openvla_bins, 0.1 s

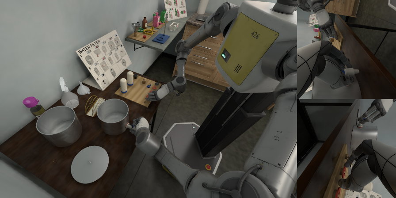R 5 -18 952, -78 7 63, -48 57 -66, 20, tips 14 25 134, 17 76 136, 7 47 80, -11 44 71. L -85 161 749, -68 23 70, -44 64 -63, 15, tips 16 -35 134, 26 -67 135, 7 -65 135, -11 -47 60. Base. Camera 710, 9 -67 -73

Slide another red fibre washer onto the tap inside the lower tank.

128 128 128 128 128 128 49 128 128 128 128 128 128 128 128 128 128 128 128 128 128 128 128 128 128 1 128 128 128 128 128 128 128 128 128 128 128 128 128 128 128
